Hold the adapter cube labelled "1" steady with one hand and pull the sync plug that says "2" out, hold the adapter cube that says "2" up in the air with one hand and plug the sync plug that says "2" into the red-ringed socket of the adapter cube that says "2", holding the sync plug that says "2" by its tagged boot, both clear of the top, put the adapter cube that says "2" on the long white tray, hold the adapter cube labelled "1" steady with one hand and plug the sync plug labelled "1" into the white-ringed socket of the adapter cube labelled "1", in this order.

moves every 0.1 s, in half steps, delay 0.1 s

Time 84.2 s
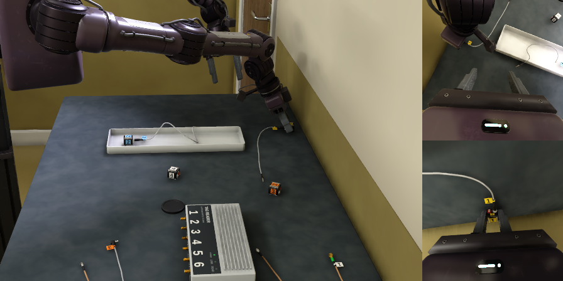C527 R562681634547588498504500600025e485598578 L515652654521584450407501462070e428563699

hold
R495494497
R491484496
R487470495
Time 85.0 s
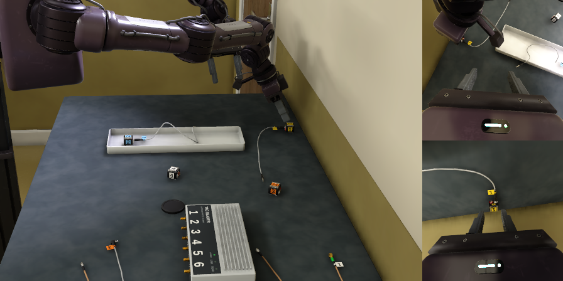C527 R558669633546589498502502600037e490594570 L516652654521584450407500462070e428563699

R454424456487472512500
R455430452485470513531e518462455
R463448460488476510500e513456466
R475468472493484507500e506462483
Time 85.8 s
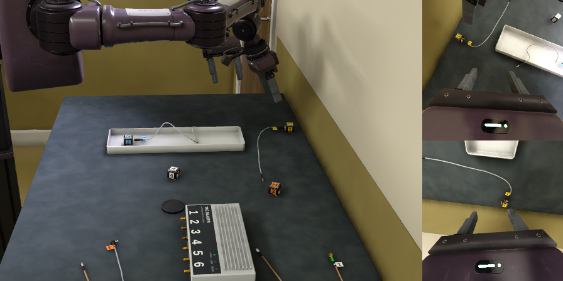C527 R547651622538592498476512596070e497581554 L516651654521584450407501462070e428563699

hold
hold
hold
hold
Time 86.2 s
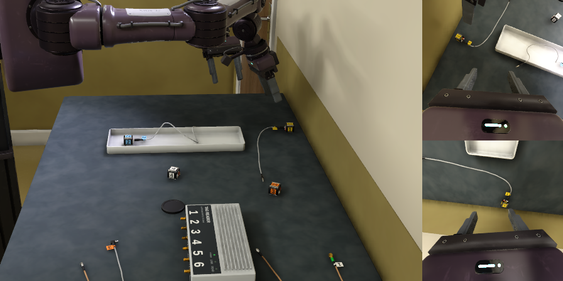C527 R547651622538592498476512596070e497581554 L516652654521584450407501462070e428563699

hold
hold
hold
hold
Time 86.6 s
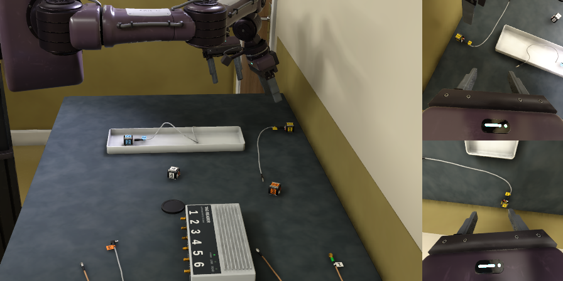C527 R547651622538592498476512596070e497581554 L516652654521584450407501462070e428563699

done
